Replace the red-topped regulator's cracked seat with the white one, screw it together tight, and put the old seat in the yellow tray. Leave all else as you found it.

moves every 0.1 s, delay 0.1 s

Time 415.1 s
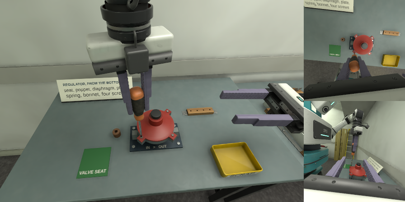C545 R548560307400500500500500600071e631567233 L492561304499600500598501522029e424480278 E500546

L499503501499560500500e492519514
L499503501500560500500
L499503501500559500500
L500503502499559500500
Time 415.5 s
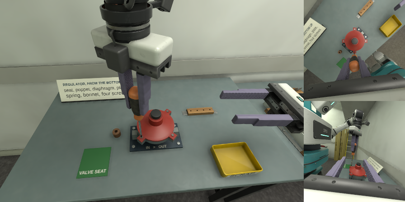C545 R548560307400500500500500600071e631567233 L492561305499600501578501438029e420488284 E500546

L500503502499559500500e497517511
L500503501500559500500
L500503501500559500500
L500503501500559500500
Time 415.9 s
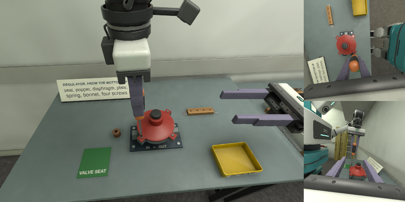C545 R548560307400500500500500600071e631567233 L492561305500600501502501400029e419495289 E500546

L500503501499559500500e499515508
L500503501500559500500
L501503500500559500500
L500503500500559500500
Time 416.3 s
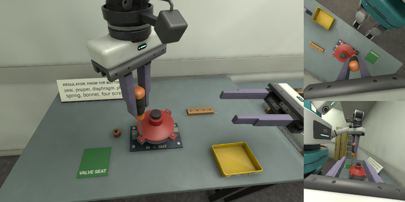C545 R548560307400500500500500600071e631567233 L493561305500600500424500435029e419502292 E500546

L500503500500559500500e500514506
L500503500500559500500
L500502500500555500500
L500499500499535500500
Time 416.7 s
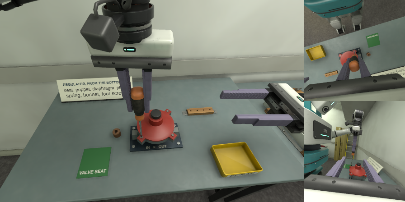C545 R548560307400500500500500600071e631567233 L493561305500600500401500517029e420507295 E500546

L500495501499509500500
L500494500500479499500
L500497500501454500500e497486494
L499500501500444500500
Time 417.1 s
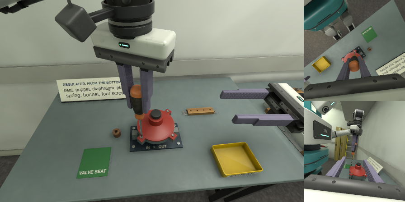C546 R548560306400500500500500600071e631567233 L493560305500600500405500532029e420509296 E500546

L499500502500443500500
L499499501500442500500e498486493
L499499500500442500500
L499499500500442499500
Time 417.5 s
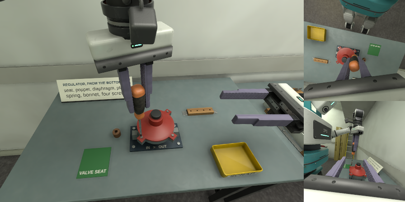C546 R548561306400500500500500600071e631567233 L493560305500600500421500439029e419501292 E500546

L499500500500442500500e499484491
L499500500500442500500
L500500500500442500500
L499500500500442500500e502484489
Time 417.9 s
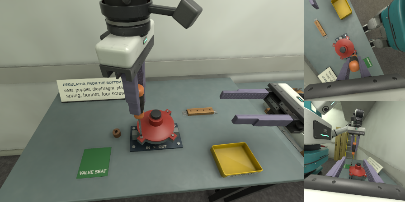C546 R548561306400500500500500600071e631567233 L492560305500600500485500401029e419496289 E500546

L499500499500442500500
L500499499501442500500
L500499499500443500500e505482488
L500500499500443500500
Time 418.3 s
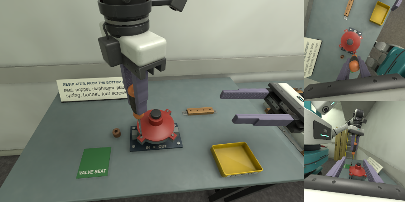C545 R548560307400500500500500600071e631567233 L492560305500600500567500426029e420489284 E500546

L500500499500442500500
L500500499500442500500
L500499499500442500500e510481484
L500499499500442500500
